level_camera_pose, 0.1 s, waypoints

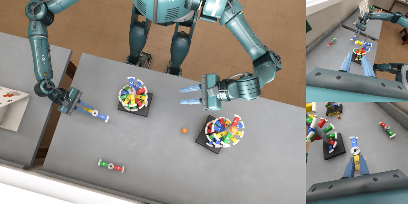R -276 997 168, 67 68 -31, -41 -1 -91, 15. L 113 752 177, -82 58 1, 1 0 100, 30. Base. Camera 1110, 1 98 20, 100 -1 0
R431749292567568469459499409015 L528688294418558501501500600030 B500500500

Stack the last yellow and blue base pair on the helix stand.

R435736294567567469458500409000 B499500500
